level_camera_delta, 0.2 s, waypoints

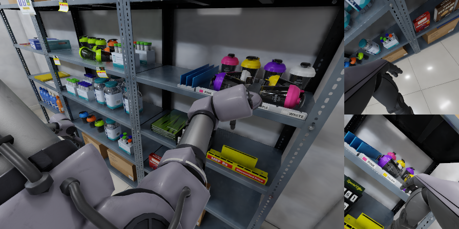R 241 267 476, 31 87 40, 49 -50 71, 90, tips 15 -6 124, 25 99 126, 5 100 125, -16 100 122, -39 98 106. L -552 668 662, -23 87 -43, -26 -48 -84, 96, tips 15 12 123, 26 -105 124, 5 -106 125, -16 -106 122, -40 -102 103. Base. Camera 1529, 2 50 87, 100 -3 0

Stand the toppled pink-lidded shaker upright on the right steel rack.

R545458489498498497499t500500500i500500500m500499500r500500500l500500500 L496503496499500501500
